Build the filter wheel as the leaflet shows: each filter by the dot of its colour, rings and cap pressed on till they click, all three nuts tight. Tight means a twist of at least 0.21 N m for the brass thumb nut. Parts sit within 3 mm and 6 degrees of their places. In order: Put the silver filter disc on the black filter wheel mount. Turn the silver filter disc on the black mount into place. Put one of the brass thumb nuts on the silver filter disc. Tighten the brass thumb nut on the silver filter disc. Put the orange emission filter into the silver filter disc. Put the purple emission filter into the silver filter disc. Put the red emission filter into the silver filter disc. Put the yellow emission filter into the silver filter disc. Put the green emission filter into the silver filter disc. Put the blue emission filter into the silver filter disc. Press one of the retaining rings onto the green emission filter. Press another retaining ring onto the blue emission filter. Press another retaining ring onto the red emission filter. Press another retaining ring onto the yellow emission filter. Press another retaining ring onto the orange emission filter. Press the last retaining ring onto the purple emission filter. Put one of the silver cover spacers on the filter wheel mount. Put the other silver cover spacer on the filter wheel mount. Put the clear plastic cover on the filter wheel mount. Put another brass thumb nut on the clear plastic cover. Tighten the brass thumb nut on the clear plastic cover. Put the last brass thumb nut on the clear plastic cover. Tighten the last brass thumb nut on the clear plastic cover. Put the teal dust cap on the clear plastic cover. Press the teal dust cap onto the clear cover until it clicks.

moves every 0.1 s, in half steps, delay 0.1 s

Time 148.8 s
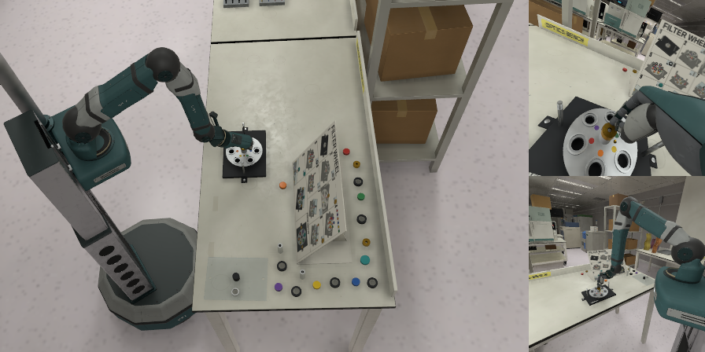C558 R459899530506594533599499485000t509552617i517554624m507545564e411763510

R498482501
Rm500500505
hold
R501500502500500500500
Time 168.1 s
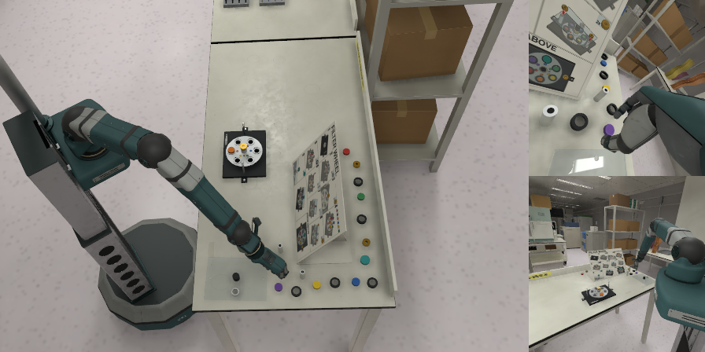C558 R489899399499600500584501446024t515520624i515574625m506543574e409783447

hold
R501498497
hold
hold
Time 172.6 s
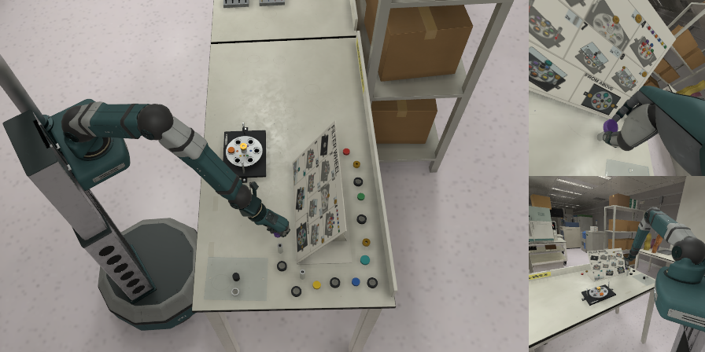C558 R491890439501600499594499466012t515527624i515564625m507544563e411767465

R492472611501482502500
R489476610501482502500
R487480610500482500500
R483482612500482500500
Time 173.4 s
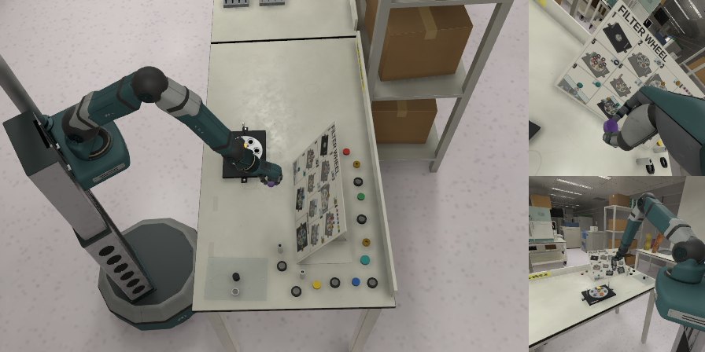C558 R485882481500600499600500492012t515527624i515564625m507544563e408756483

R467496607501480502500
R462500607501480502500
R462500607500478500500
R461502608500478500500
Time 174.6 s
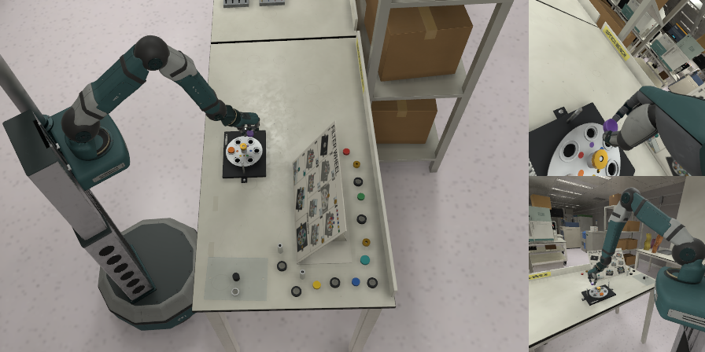C558 R464896541500600500594500535013t516527624i515564625m507545563e408761516

R497524506
hold
hold
hold
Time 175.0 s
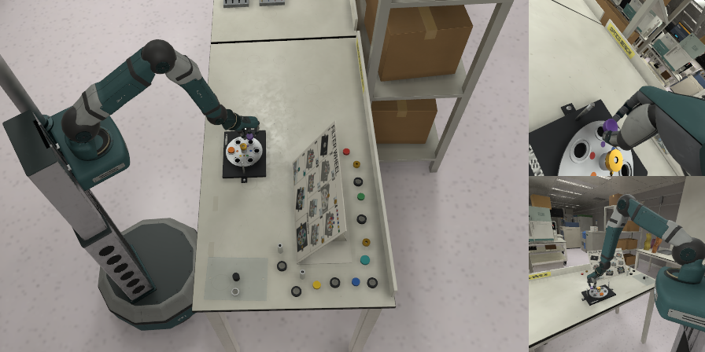C558 R464899542499600500594501535013t516527624i515564625m507545563e409764517

hold
hold
R502512499
R502526499
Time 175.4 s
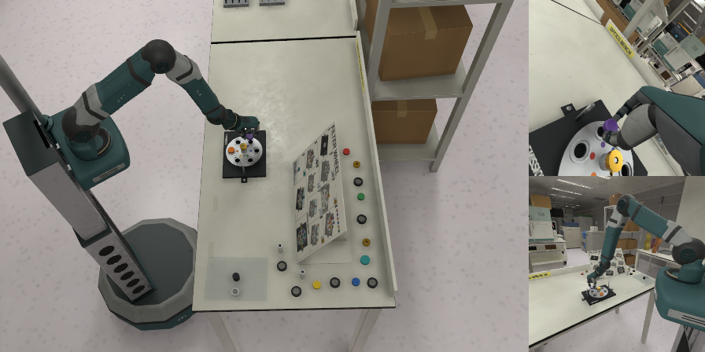C558 R464899542500600500594501535013t516527624i515564625m507545563e409764517

R502528499
R500520500
R498510501t500510498
R499506503
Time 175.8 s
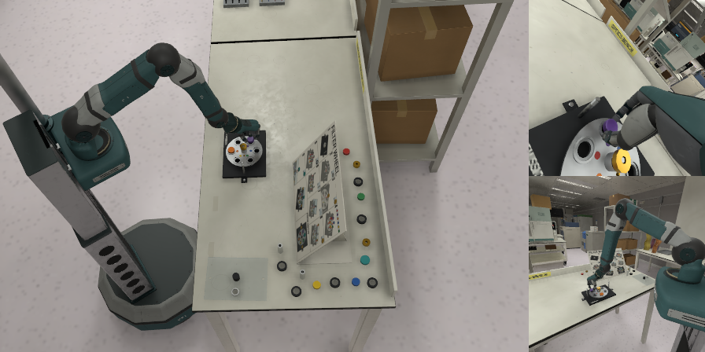C558 R464904542499600500594501535013t516527624i515564625m507545563e411768518

R498504501
R498502496
R502502495
R504502495
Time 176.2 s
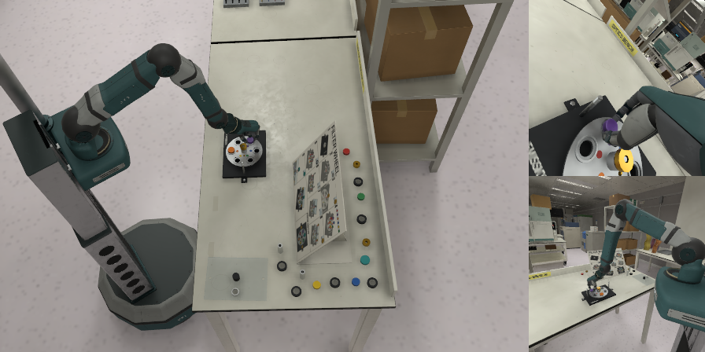C558 R464905541500600500594500535013t516527624i515564625m507545563e412768518

R504502500
R502500504
R500502504
R497502504
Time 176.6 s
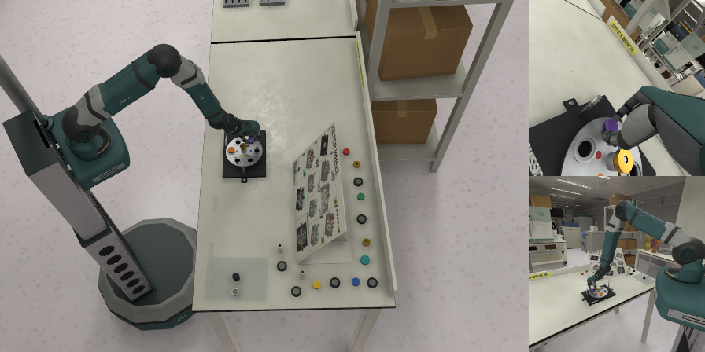C558 R464905542499600500594501535013t516527624i515564625m507545563e412769518

R498504501
hold
R501504497
hold
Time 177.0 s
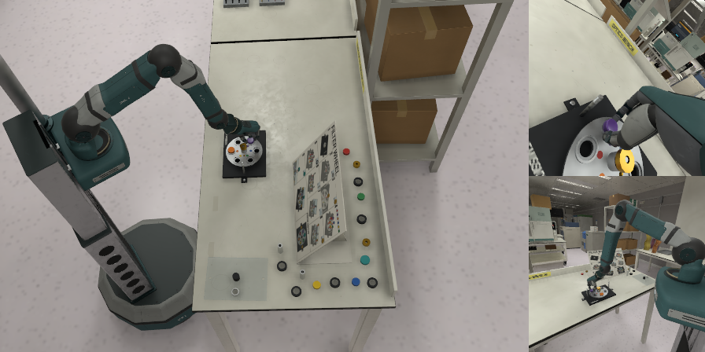C558 R464905542500600500594500535013t516527624i515564625m507545563e412769518

Rt500510497
hold
Rt499507498i501493499
Rt500502500i501498500
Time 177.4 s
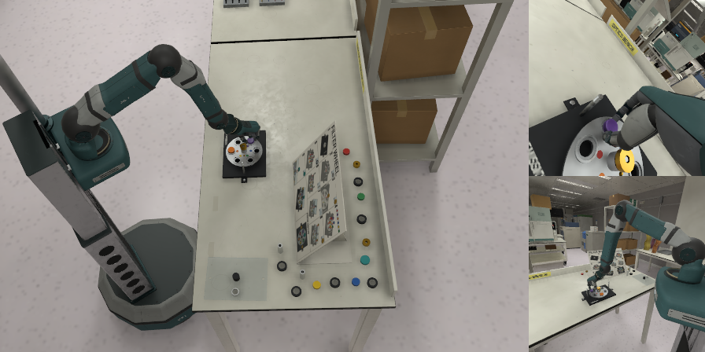C558 R464905541500600500594501535013t516527624i515564625m507545563e412769518

Rt500499500i500501500
Rt500497500i500503499
Rt500496500i499504499
Rt500496500i500503500
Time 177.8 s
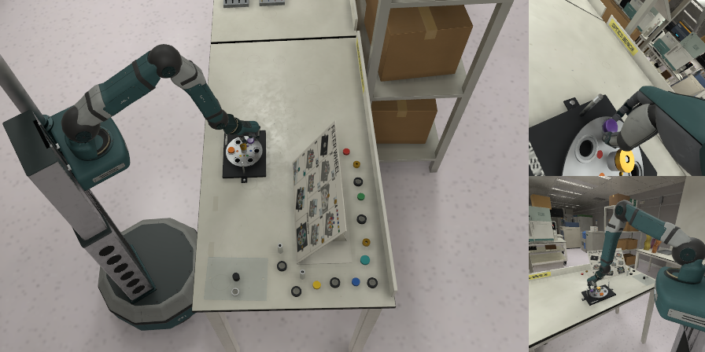C558 R464905541500600500594501535016t516525624i515566625m507545563e412769518

hold
hold
Ri500501500m500499502
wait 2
R504458495498498496500t500501500m500499504
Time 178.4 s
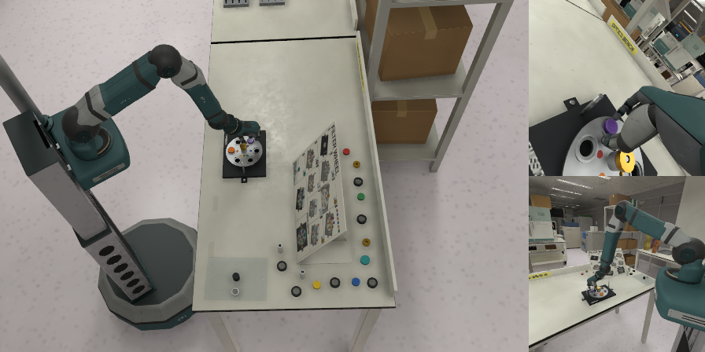C558 R464906541500600500594501535020t515522624i515569625m507544564e412769518

R509422488495494496500t499500500i500502500m500500506
R520428469488488491500t499500500m500499507
R532458453483484486500t500499500i500502500m499500506
R539488447480480484500
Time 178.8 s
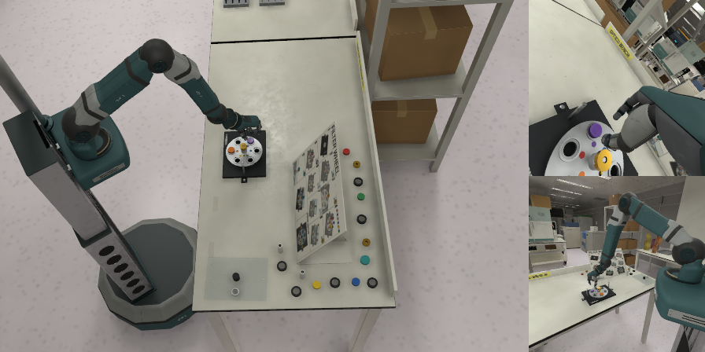C558 R467893537505600494591498541021t515522624i515571625m507543571e408760513

R541504446477480483500t500499500i500501500
R538512445475480484500t500499500m500500501
R537512443475480484500t500499500i500501500m500500501
R538512445475480484500t500499500
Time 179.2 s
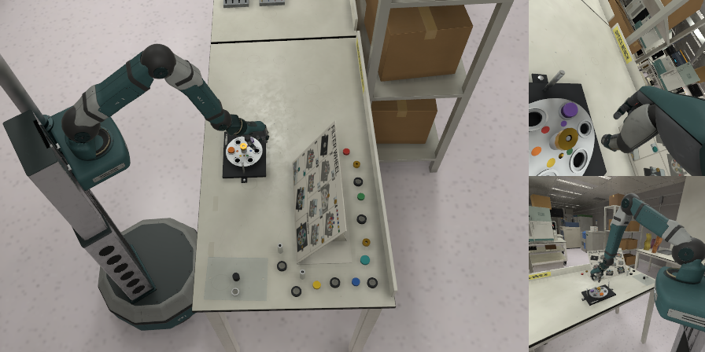C558 R475894527516597481585496553022t515521624i515573625m506543573e410762509

R537514443475482484500t500498500i500501500
R536514444474482485500i500501500
R534512450474482487500t500499500
R523508467485490492500
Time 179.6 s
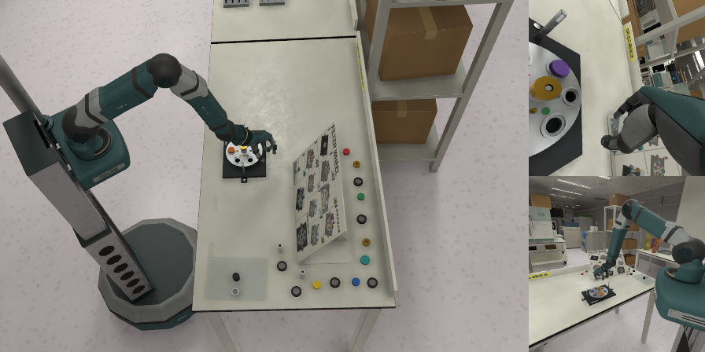C558 R484896513532588466575499566024t515519624i515574625m506543574e415767503

R508502486
R500500496499500498500
hold
hold
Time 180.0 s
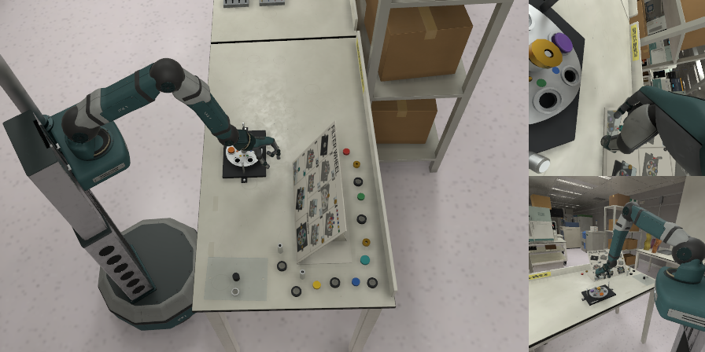C558 R486897510535586462573500568024t515519624i515574625m506543574e415768502

R499500503
R499500503 B507500502
B519500507
B532500514
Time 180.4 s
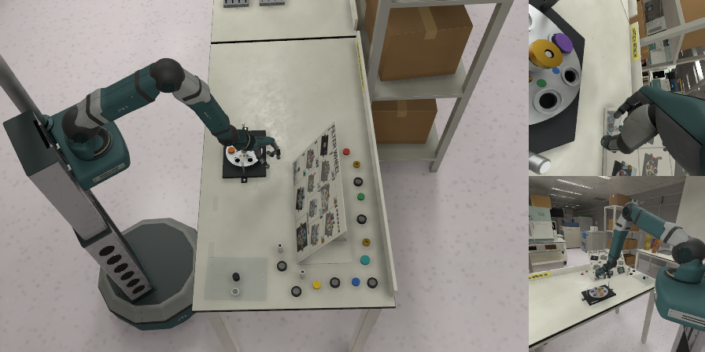C558 R487896512536586463573499569024t515519624i515574625m506543574e418768505

B544501519
B554501524
R501500502 B560501526
B564502527
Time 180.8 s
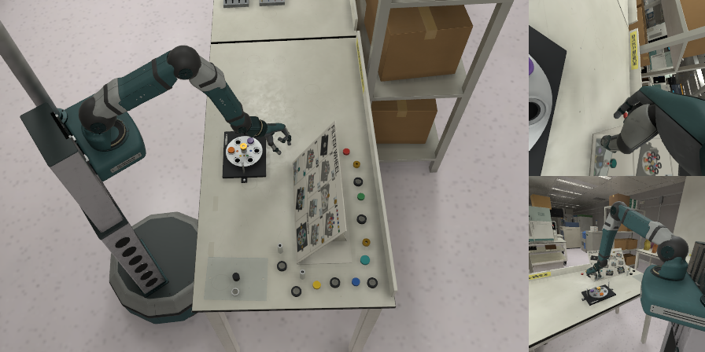C558 R501897532538586465568500573024t515519624i515574625m506543574e434768523

B564502528
B561502526
B555501522
B547501519
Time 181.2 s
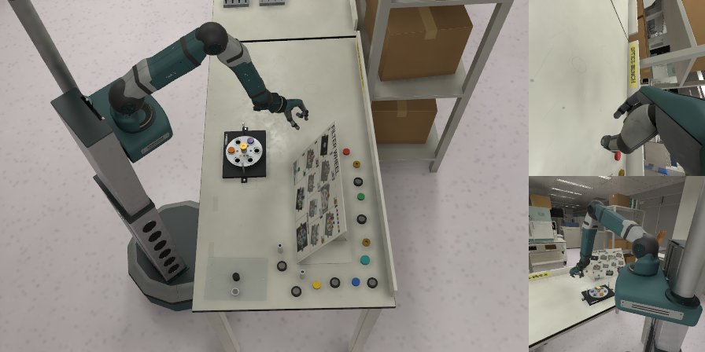C558 R518897562540586468562500578024t515519624i515574625m506543574e451768546

R498498496 B535501515
B522500510
R496496497500500500500
hold
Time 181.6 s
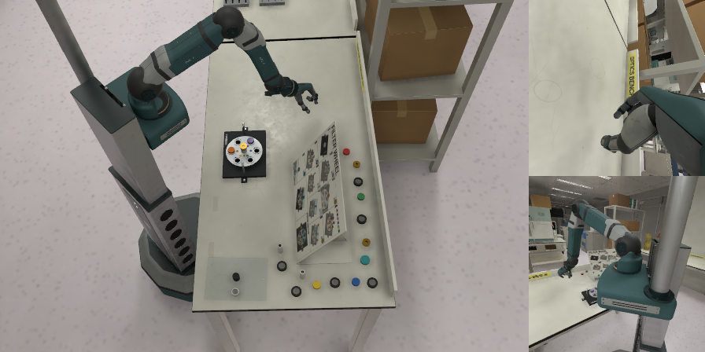C558 R526897576541586469559500580024t515519624i515574625m506543574e458768555

hold
hold
hold
hold
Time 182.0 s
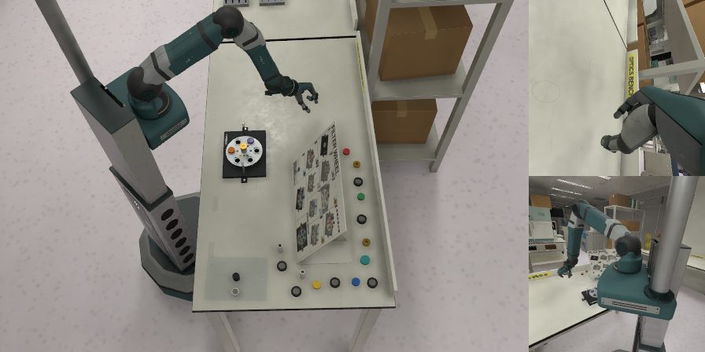C558 R526897576541586469559500580024t515519624i515574625m506543574e458768555

R499500498
hold
hold
hold
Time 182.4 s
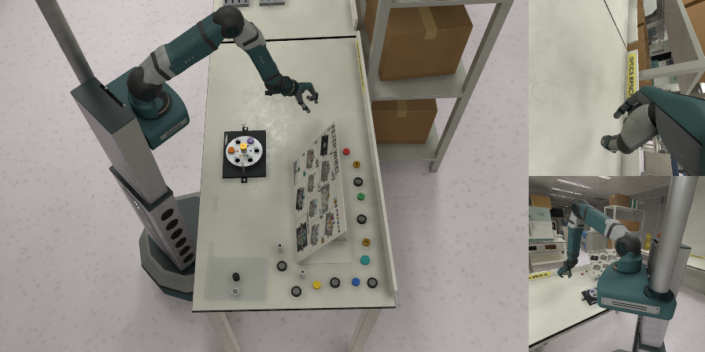C558 R526897576541586469559500580024t515519624i515574625m506543574e458768555

R503500494500502500500
R527502465500508500500
R551504434500514500500
R564506417500518500500
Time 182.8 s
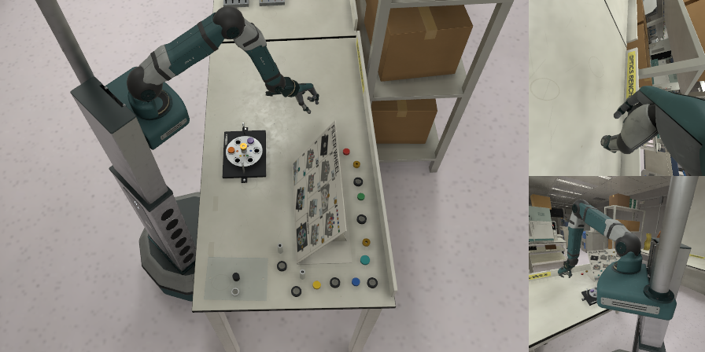C558 R529897571540586468562500578024t515519624i515574625m506543574e460770552

R565506415500518500500
R563506416500518500500
R565504415500518500500
R566506412500518500500
